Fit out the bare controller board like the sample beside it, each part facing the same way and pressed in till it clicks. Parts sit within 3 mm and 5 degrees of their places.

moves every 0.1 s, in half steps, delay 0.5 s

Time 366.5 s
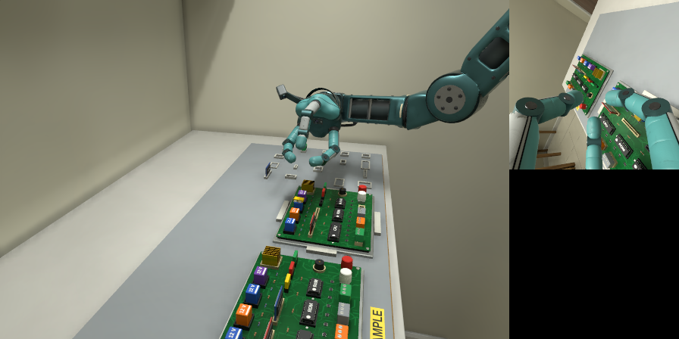C523 R522564418463542417517591538032t500476653i521512653m479512653e594541430

R500530500e502544499
R500518500e502530499
hold
hold
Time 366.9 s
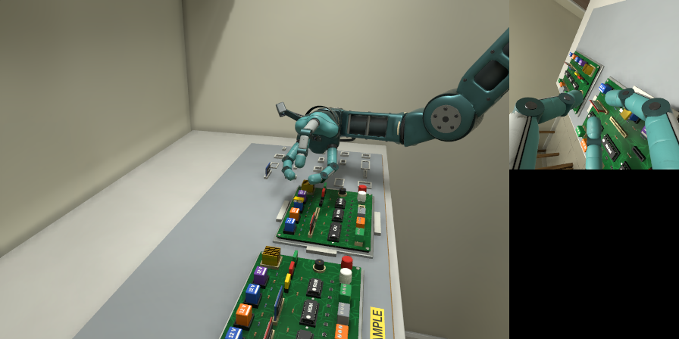C523 R522573418463542417517591538032t500476653i521512653m479512653e594550430

hold
hold
R496514500500496500500
R494526501
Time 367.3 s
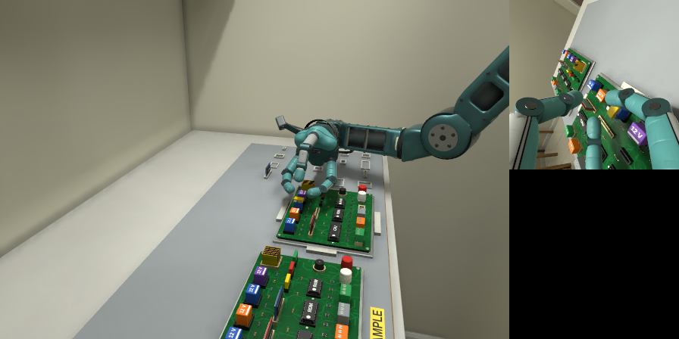C523 R522578418463542417517591538032t500476653i521512653m479512653e595557430

R494528501500496500500
R498522501
R500512500
hold
